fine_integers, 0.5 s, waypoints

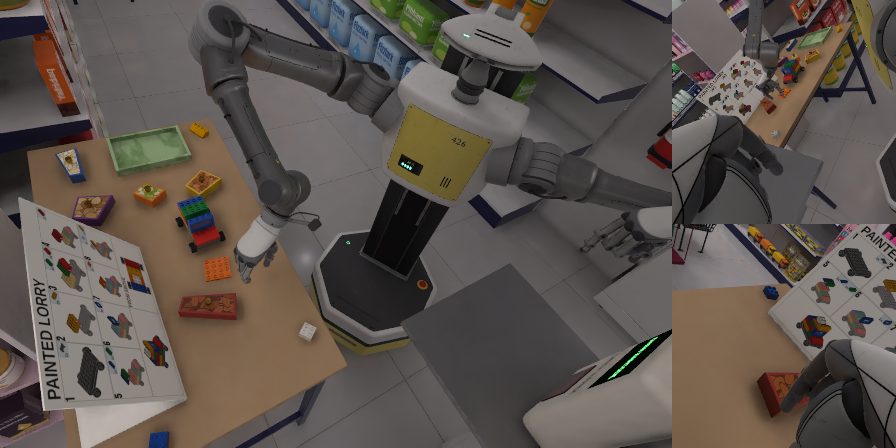R 559 -229 87, 0 -1 -100, 98 -18 0, 29, tips 13 19 134, 16 82 136, 7 47 80, -11 43 71. L 271 398 378, 0 1 -100, -42 91 1, 55, tips 11 -2 134, 16 -100 136, 7 -47 80, -11 -44 71. Base. Camera 923 55 867, -60 -20 -77, -49 86 16
55939,-22853,8699,24103,20083,-109,2908,1342,1923,13418,1637,8200,13561,661,4703,8034,-1067,4332,7146,27065,39793,37846,6772,-30670,-109,5503,1064,-198,13378,1618,-9974,13555,662,-4669,8024,-1105,-4384,7127,0,0,0

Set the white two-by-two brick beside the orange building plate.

59220,-5726,6170,21075,23289,22,2900,1336,1945,13421,1633,8237,13522,658,4710,7988,-1067,4335,7093,27059,39827,37809,6772,-30677,-96,5488,1022,-268,13378,1621,-9970,13557,660,-4669,8032,-1108,-4414,7049,-10,9,0
